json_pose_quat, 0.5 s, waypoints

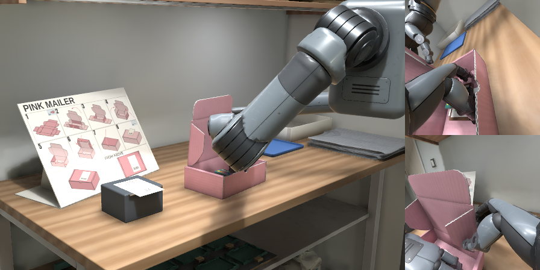R 525 -159 932, 17 69 -70, 98 -3 20, 35, tips 15 11 124, 25 62 125, 6 63 125, -14 63 121. L 436 -74 816, 2 -4 -100, -15 99 -4, 96, tips 17 13 122, 29 -106 124, 6 -108 124, -18 -107 121. Base. Camera -159 1202 1292, 48 -85 -23, -87 -49 1
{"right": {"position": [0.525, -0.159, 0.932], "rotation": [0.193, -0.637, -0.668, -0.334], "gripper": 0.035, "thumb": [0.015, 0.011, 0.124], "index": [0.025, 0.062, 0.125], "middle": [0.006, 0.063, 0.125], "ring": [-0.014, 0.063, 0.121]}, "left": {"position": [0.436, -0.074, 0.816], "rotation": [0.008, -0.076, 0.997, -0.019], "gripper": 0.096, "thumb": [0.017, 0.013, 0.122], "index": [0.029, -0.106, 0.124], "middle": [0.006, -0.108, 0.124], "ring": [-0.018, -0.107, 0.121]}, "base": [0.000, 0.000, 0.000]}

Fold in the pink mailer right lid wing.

{"right": {"position": [0.526, -0.159, 0.930], "rotation": [0.182, -0.659, -0.645, -0.343], "gripper": 0.022, "thumb": [0.017, 0.024, 0.123], "index": [0.025, 0.060, 0.124], "middle": [0.006, 0.063, 0.124], "ring": [-0.014, 0.059, 0.121]}, "left": {"position": [0.436, -0.073, 0.803], "rotation": [0.001, -0.078, 0.997, -0.017], "gripper": 0.089, "thumb": [0.020, 0.000, 0.125], "middle": [0.006, -0.106, 0.125]}}
